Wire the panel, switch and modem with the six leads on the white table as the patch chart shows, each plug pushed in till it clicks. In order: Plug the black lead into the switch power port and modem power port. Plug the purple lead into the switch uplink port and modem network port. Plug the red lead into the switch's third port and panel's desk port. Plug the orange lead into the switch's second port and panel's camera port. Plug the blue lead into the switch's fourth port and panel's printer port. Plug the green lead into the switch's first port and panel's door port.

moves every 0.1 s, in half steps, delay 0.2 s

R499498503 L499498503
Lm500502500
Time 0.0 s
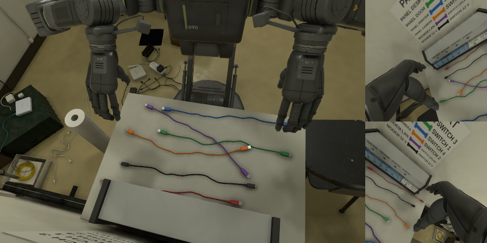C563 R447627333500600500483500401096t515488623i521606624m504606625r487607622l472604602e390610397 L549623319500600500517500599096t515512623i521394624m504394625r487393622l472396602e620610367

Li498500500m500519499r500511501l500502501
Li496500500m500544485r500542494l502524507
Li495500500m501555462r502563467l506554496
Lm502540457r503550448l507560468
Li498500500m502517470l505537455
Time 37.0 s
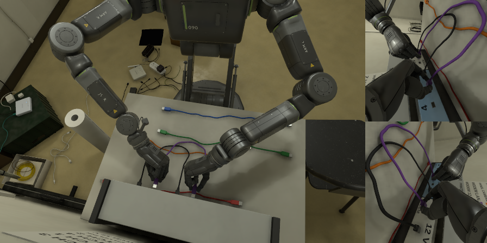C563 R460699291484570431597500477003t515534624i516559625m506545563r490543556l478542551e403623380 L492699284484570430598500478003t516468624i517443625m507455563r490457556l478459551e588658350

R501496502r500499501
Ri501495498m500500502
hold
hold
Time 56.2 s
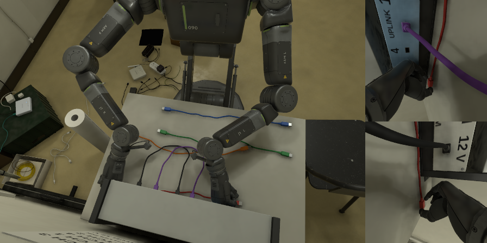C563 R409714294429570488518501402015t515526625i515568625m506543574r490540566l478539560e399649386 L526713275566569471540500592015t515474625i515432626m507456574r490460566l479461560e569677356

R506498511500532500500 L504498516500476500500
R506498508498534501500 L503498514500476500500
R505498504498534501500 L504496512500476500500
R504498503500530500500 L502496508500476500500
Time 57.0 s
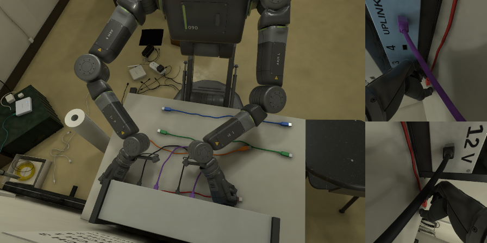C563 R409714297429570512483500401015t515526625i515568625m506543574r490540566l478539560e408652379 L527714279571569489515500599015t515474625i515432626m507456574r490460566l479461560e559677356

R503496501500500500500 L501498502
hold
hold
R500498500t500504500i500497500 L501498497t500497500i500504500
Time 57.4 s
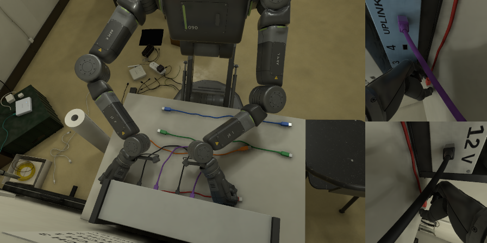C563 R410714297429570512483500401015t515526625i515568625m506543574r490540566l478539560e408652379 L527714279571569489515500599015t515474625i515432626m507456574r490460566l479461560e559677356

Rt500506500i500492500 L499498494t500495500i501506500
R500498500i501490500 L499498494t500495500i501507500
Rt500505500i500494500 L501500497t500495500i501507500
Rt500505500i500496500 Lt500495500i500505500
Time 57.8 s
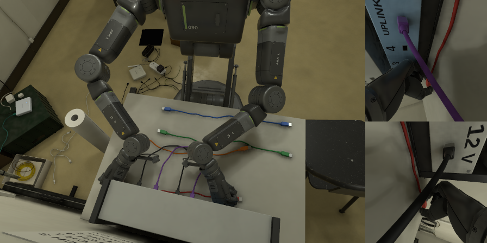C563 R409714297429570512483500401006t515531625i516561626m506543574r490540566l478539560e408652379 L526714277571569489515500599008t515470625i516437626m507456574r490460566l479461560e558676356

R501498502t500502499i500497499 L503498501t500495500
Rt500505498i501492498m500500499r500500498l501501499 Lt500497499i501505498
Rt501510497i502488496m500500497r500500497l501500497 Lt501492497i502511496m500500497r500499498l500499498
Rt501510497r500500497l501500497 Lt501488496i502514495r500500497l501500497
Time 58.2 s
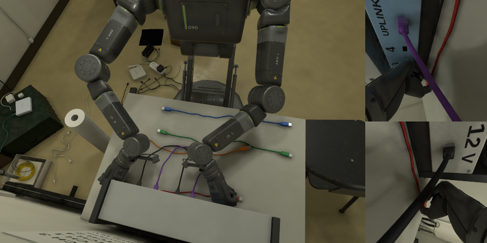C563 R409714297429570512483500401004t515532624i516559626m506543574r490540566l479539559e408652379 L526714277571569489516500599003t515467625i516441626m507456574r490460566l479461560e558676356

Rt501512496i502489496m500500497r500500497l501500497 Lt501486495m500500497r500500497l501500497
Rm500500497r500500497l501500497 Lt501485495i502514495m500500497r500500497l501500497
R502486508i502489496m500500497r500500497e494488501 L504486507m500500497r500500497
R500468518498500496500i502488496m500500497r500500497l500500498e480478509 L508468514500500504500m500500497r500500497l500500498
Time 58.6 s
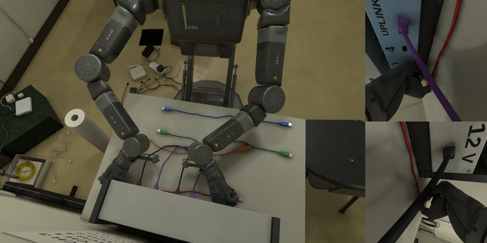C563 R409714297429570512483500401002t515533624i516558625m506543570r490540562l479539555e408652379 L527714277571569489516500599002t515466624i516442625m507456571r490460562l479461556e558676356

R505454538499498494500t501512497m500500497r500501497l500500498 L513456534501502506500m500500497r500500497l500500498
R512458566498498492500m500500497l500501498 L520458559502504508500e559510505
R519468587498496492500t502513496i502487495m500500497r500501498 L523468581502504508500m500500497r500499497l500499498e568518513
R523478599501496493500t502515496i502486495m500500497l500501499 L527476592502504508500
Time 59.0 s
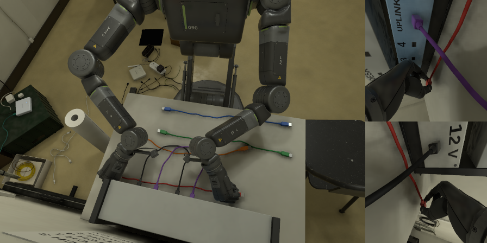C563 R410708304432572511484500401003t515533624i516557625m507544566r490540558l479539553e401648383 L528707283568572488517500599002t515466624i516442625m507456567r490460559l479461554e566677356

R522482601501496493500m500501498r499501499l500501499 L526480595503506510500t502486496m500500497l500499498
R523484603501496493500t502515495r499501499e457490550 L527480597503508510500
R528480599501492493500e460488548 L529468589505516509500m500499498r499499499l500499499
R538476593500486491500m500501499r500501499l500501499e465488546 L529452575506530508500
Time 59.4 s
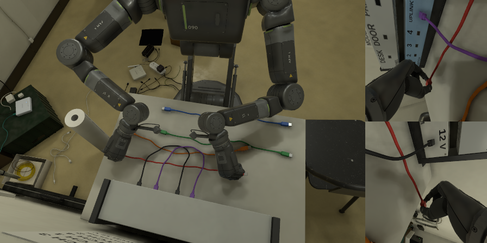C563 R415704324435576508488500401003t515534624i516558626m507544563r490541557l479541551e390646394 L533703302562577485522501598002t515466624i516442625m507456564r491459557l479459551e580682362

R554470571502476490500e475484534 L529438550506540508500
R573458538504462491500e486480516 L524430524508548507500r500498499
R584452509504450491500e495478503 L520428508508552507500
R589450493506446490500e499474494 L519426501508554507500
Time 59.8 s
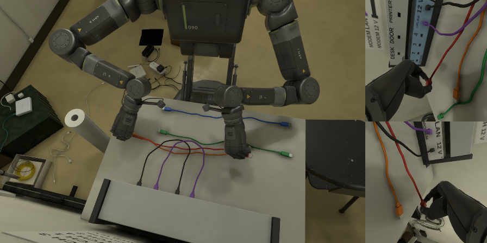C563 R425698338440580497505501400003t515534624i516558626m507545563r490542556l478542551e385643401 L538692313553581473546499589003t515466624i516442625m507455563r490458556l478459551e595680365

R588448487505446488500 L520426503506552508500
R590446486503446489500 L520426503506552508500
R584450487503448489500 L520430503506550506500
R579452487502450490500 L519432501506548506500
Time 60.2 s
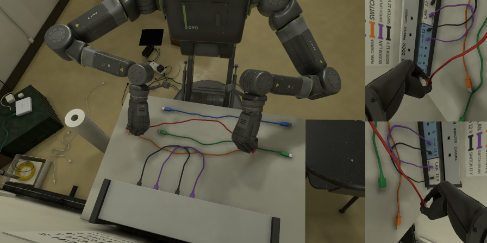C563 R444688335450584479542502409003t515534624i516558626m507545563r490542556l478542551e385638399 L541678313536585461576498565003t515467624i516442625m507455563r490457556l478459551e608671367

R569458488502456492500 L514440501506542506500
R559466491502462492500 L512448501506536506500
R539476493502474495500e508482489 L508466502505524504500
R519488497 L504482503501512502500
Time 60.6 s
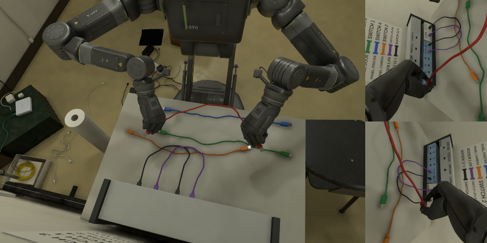C563 R459680332464587467569501428003t515534624i516558626m507545563r490542556l478542551e387634396 L543665312519587455592500539003t515467624i516442625m507455563r490457556l478459551e616663369

L501494502
R499498503499500498500
hold
hold
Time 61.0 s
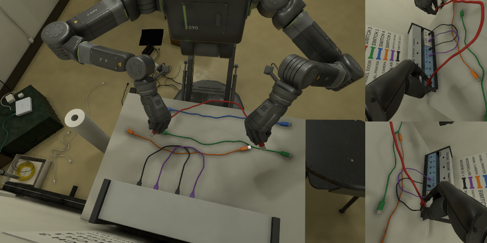C563 R462679331467588465573500431003t515534624i516558626m507545563r490542556l478542551e387633396 L544663312516587454594500534003t515467624i516442625m507455563r490457556l478459551e617662369

hold
hold
R499498503
R497498504
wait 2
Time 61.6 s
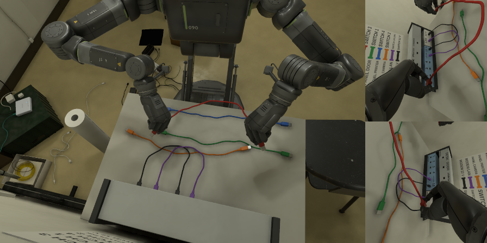C563 R461679331467588465573500431003t515534624i516558626m507545563r490542556l478542551e387633396 L544664312516587454594500534003t515467624i516442625m507455563r490457556l478459551e617662369

hold
R513498482498492501500 L499498489497504499500
R527500461497484504500 L498498476492510498500
R543502441494476506500 L500498462487516498500
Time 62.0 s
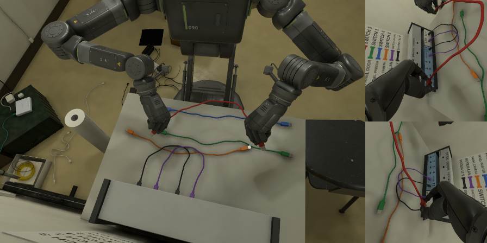C563 R462679330468587464574500433003t515534624i516558626m507545562r490542556l478542551e388633395 L544664312516587454594500533003t515467624i516442625m507455563r490457556l478459551e617662369

R555504430491470505500 L502500453485520497500
R571510426489470506500 L506498452485526497500
R586516427488472507500e567508435 L510496456483530498500
R595522431487476505500e576512435 L518496461484534500500
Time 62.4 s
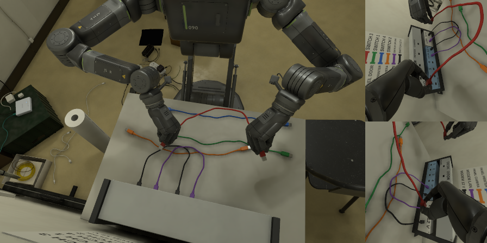C563 R473680316472584454585500448003t515534624i516558626m507545562r490542556l478542551e396634385 L544664302511582444598500519003t515467624i516442625m507455563r490457556l478459551e616662369

R599526436487478505500 L522496465485534501500
R600530437487478505500 L522496468487532500500
R598528437487478505500 L520498469487530500500
R590530439487480505500 L514504467488528499500
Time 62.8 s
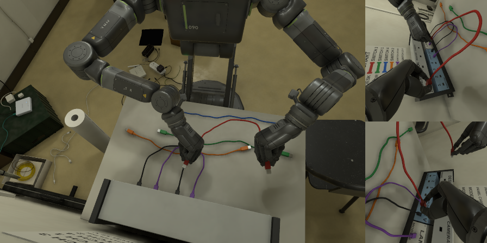C563 R494685302477579443593500462003t515534624i516558626m507545562r490542556l478542551e413637373 L547663294497576435600501496003t515467624i516442625m507455563r490457556l478459551e618662371

R582530441486482503500 L511512465489524501500
R563532444488486502500 L504520466491516500500
R544534447489490501500e567516480 L498524467
R526534455492494502500 L494522472497504499500
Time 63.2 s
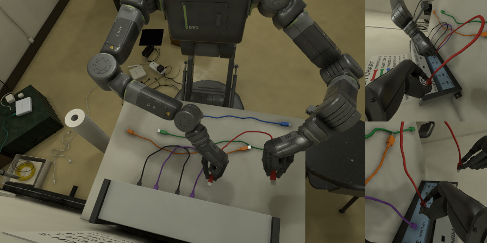C563 R511692289482573434597500474003t515534624i516558626m507545562r490542556l478542551e430642366 L550666286485571431598501480003t515467624i516442625m507455563r490457556l478459551e617664370

R515530460494496501500 L494518476497502499500
R507524471 L496514484
R504516478496500500500 L496510488497500499500
R502508490497500499500 L497504495
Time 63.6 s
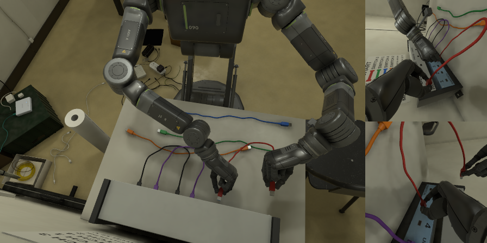C563 R515698280484570431597500477003t515534624i516558626m507545562r490542556l478542551e439645364 L549670280484570430598500478003t515467624i516442625m507455563r490457556l478459551e613665368

hold
Rt502513496i503485494r500501500
hold
hold
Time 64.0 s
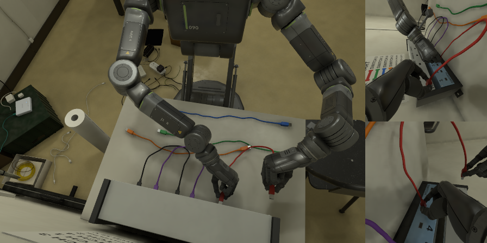C563 R516700278484570430597500477003t515534624i516558626m507545562r490542556l478542551e441646364 L549671279484569430597500478003t515467624i516442625m507455563r490457556l478459551e613665367

hold
hold
L497496504
hold
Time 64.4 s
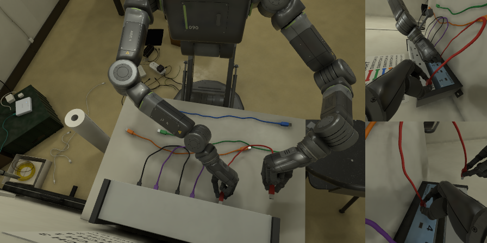C563 R516700278484570430597500477003t515533624i517557625m507545562r490543556l478542551e441646364 L549671279484569430597500478003t515467624i516442625m507455563r490457556l478459551e613665367

hold
Lt502485495i502513496
hold
hold
hold
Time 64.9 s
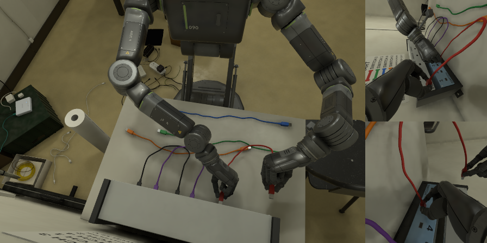C563 R516700278484570430597500477003t515533624i517557625m507545562r490543556l478542551e441646364 L549671280484569430597500478003t515466624i516442626m507455563r490457556l478459551e613665367

R498496496496504493500
R497496490492508486500
R497498490493506488500
R498498492
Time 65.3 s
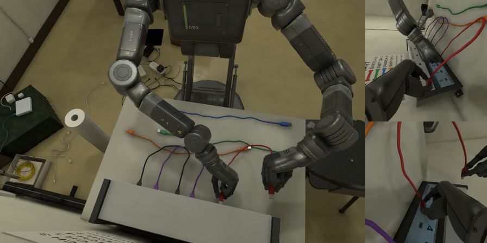C563 R516700277485569429597497476003t515533624i517557625m507545562r490543556l478542551e440648364 L549671280484569430597500478003t515466624i516442626m507455563r490457556l478459551e613665367

R496496493499500498500
R497496495
R497496495
R496496493
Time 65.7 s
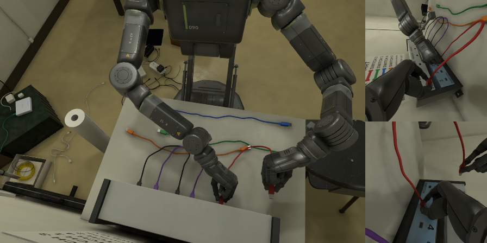C563 R515700275486568428596492474003t515533624i517557625m507545562r490543556l478542551e441649364 L549671280484569430597500478003t515466624i516442626m507455563r490457556l478459551e613665367

hold
hold
hold
R493498495t501517494i502485494
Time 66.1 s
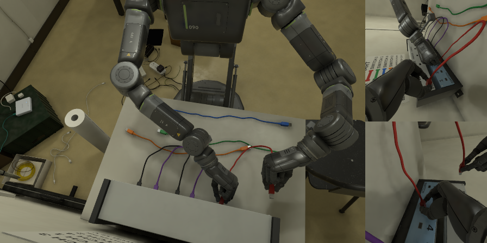C563 R516699274487568428596492474003t517533624i517557625m507545562r490543556l478542551e442649364 L549671280484569430597500478003t515466624i516442626m507455563r490457556l478459551e613665367

R490498494t500519493i502483493
R489498492
Rt499517494i502482493
R487498493
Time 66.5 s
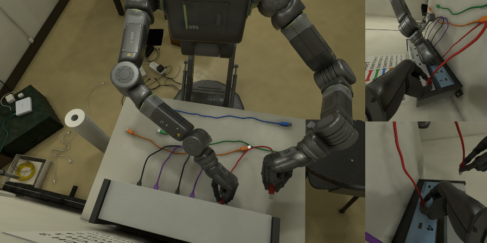C563 R516699274487569428596492474003t518534624i516558625m507545562r490543556l478542551e442649364 L549671280484569430597500478003t515466624i516442626m507455563r490457556l478459551e613665367

hold
R487498493
hold
hold
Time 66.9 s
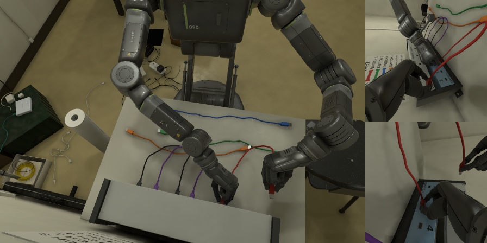C563 R516700274487569428596492475002t518534624i516558625m507545562r490543556l478542551e442649364 L549671280484569430597500478003t515466624i516442626m507455563r490457556l478459551e613665367

R490498503t497516495
R492498511t497514495i503482493
R494498510i503483493
hold
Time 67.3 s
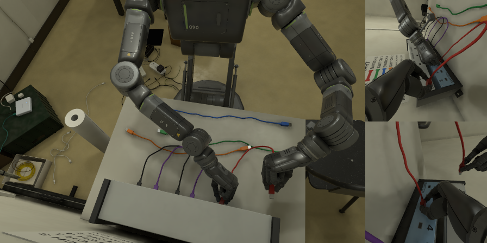C563 R515700275487568428596492474003t516534624i516558625m507545562r490543556l478542551e441649364 L549671279484569430597500478003t515466624i516442626m507455563r490457556l478459551e612665367

Rt501514496i503484494
Ri503485495
hold
R498498505
